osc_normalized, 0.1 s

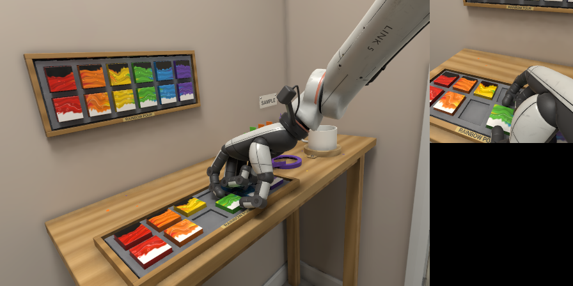R 469 102 17, -15 51 -85, 96 29 0, 29, tips 23 32 155, 24 99 157, 9 64 91, -14 61 80, -32 59 73. Base. Camera 44 326 280, 87 -42 -26, -45 -89 -10

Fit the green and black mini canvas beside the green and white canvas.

[-0.001, -0.001, 0.026, 0.000, 0.000, 0.000, 0.60, 0.000, 0.000, 0.000, 0.000, 0.000, 0.000, 0.000, 0.003, 0.013, 0.000, 0.004, -0.013, -0.001, 0.005, -0.008, 0.000, 0.000, 0.000]
